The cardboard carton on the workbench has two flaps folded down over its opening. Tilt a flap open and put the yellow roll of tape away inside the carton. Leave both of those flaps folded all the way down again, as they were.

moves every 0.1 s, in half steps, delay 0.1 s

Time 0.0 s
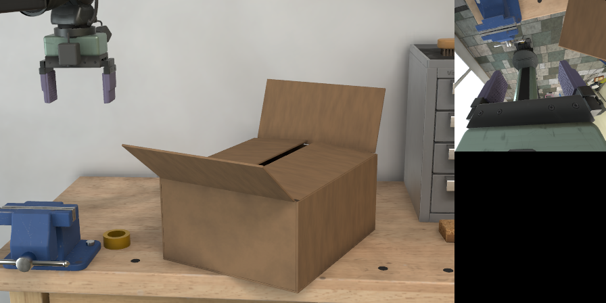C515 R435556560500600500599500488094e423507537

hold
R514500497506504498500
R537500491515510494500
R561496486524518490500
R581492481532524489500
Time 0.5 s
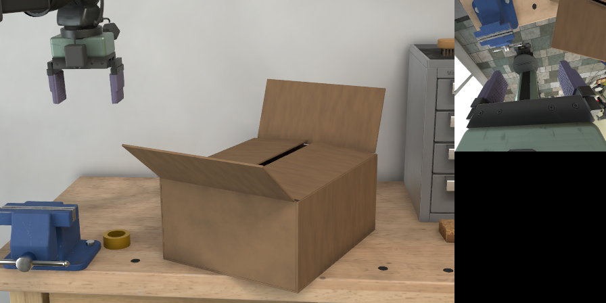C515 R442555558504599510598498480094e428507531

R592488476534526488500
R597484474535526486500
R597480472535526484500
R594476471533526487500
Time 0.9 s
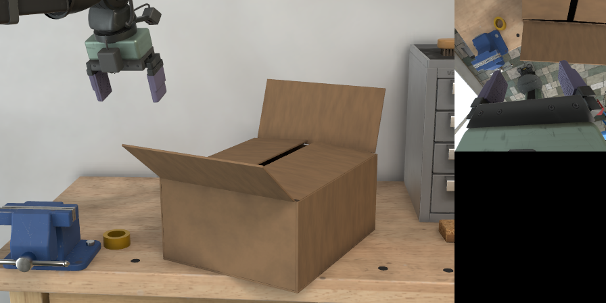C515 R463552553518593534592497461094e439507517

R587476469530522488500
R577476471525520488500
R556480479520516490500
R535486486513510495500
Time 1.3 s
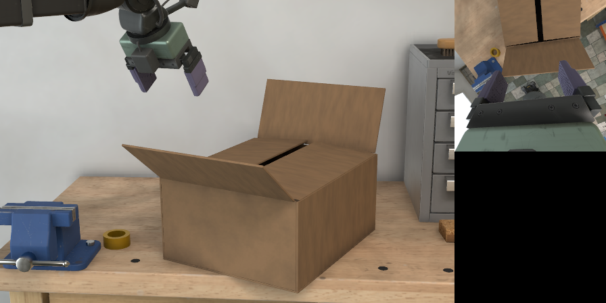C515 R480547547530583547585499447094e447507507

R519494493507504497500
hold
hold
hold
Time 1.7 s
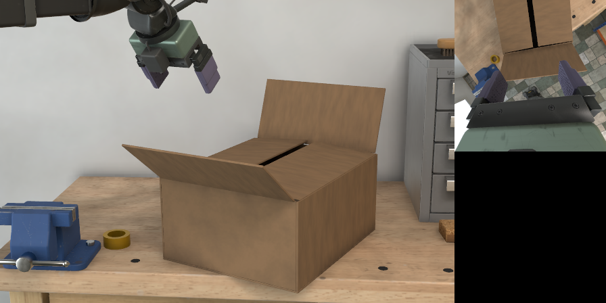C515 R482546546532581549584500446094e448507505

R500504500
R500512500e498512501
R500522500e498522501
R500534500e500532500
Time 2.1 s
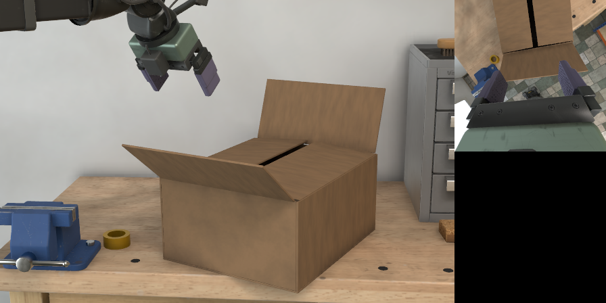C515 R482549546532581549584500446094e448510505

R500544500e501540502
R500554500e502544506
R500558500e503544507
R500554500e501542504
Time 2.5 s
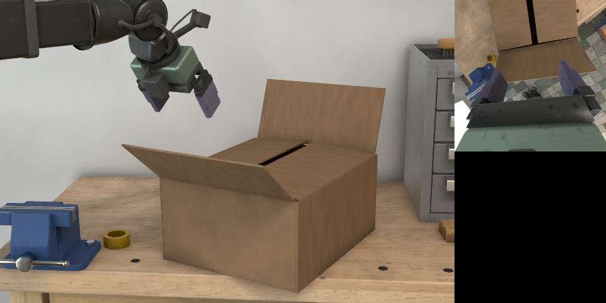C515 R482559546531582548584500446094e449519506

R500552500e501542502
R500552500e501542502
R500552500e501542502
R500554500e501542502
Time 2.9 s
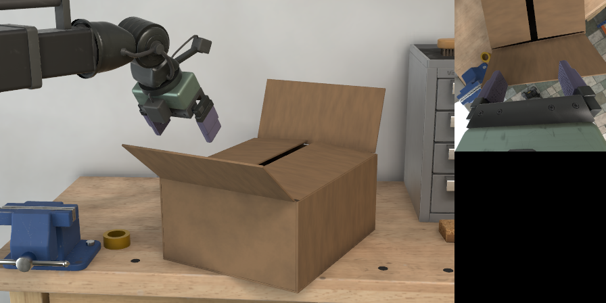C515 R482569546531582548584500446094e449529506

R500552500e501542502
R500552500e501542502
R500552500e501542502
R500552500e501542502
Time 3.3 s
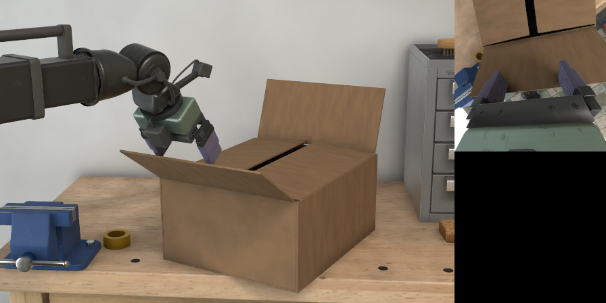C515 R482579546531582548584500446094e449539506

R500552500e501542502
R500554500e501542502
R500550500e500542500
R500542500e497542497
